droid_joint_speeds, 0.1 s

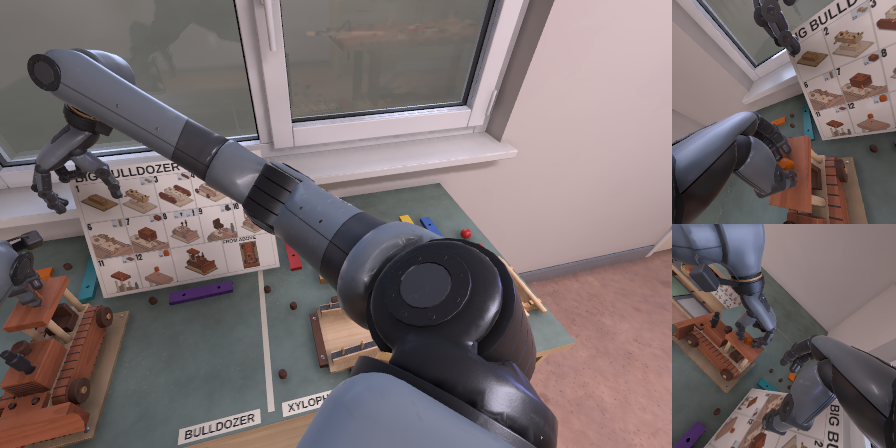R joints 64 37 -19 62 71 -87 -34, 727 -218 289, 1 0 -100, 57 82 1, 72, tips 17 3 124, 28 91 125, 6 91 124, -13 40 67. L joints 66 12 -50 63 34 -69 43, 719 -64 183, -1 -1 -100, -97 24 0, 23, tips 17 -27 123, 25 -66 124, 6 -66 124, -13 -40 66. Torso joints 675. Base. Head -58 42. Camera 95 -71 637, 39 -63 -67, -85 -53 0

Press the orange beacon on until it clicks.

[0.00, 0.00, 0.00, 0.01, 0.00, 0.00, 0.00, 0.25, 0.000, 0.000, 0.000, 0.000, 0.000, 0.000, 0.000, 0.000, 0.000, 0.000, 0.000, 0.000, 0.05, 0.02, 0.04, 0.04, 0.03, -0.08, -0.01, 0.69, 0.000, 0.000, 0.000, 0.000, 0.000, 0.000, 0.000, 0.000, 0.000, 0.000, 0.000, 0.000, 0.000, 0.000, 0.000, 0.00, 0.00, 0.00]
